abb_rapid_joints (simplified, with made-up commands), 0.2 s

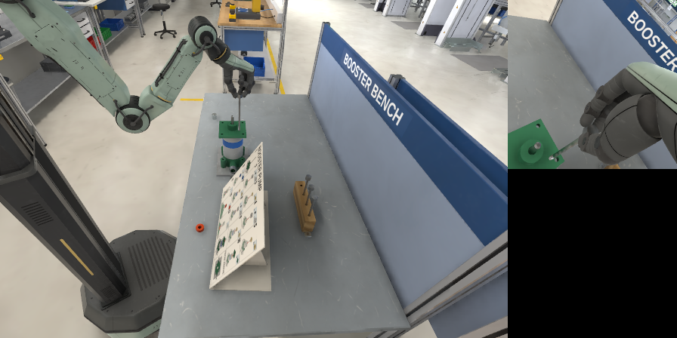R joints 17 18 123 12 -102 -11, 604 -94 375, 5 0 -100, 100 2 5, 9, tips 20 42 148, 30 68 149, 8 73 150, -14 51 67. Torso joints 841. Base. Camera 159 -857 808, 42 60 -68, 84 -54 4
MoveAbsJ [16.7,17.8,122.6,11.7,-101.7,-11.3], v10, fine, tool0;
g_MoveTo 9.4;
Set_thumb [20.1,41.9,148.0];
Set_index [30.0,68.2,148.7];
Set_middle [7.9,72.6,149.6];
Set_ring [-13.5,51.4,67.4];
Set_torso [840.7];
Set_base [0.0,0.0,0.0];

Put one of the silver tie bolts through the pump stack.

MoveAbsJ [17.8,18.3,121.2,12.3,-101.0,-12.1], v60, fine, tool0;
g_MoveTo 0.0;
Set_thumb [19.5,55.0,144.0];
Set_index [29.4,64.8,147.6];
Set_middle [7.6,63.8,145.6];
Set_ring [-13.5,51.3,68.0];
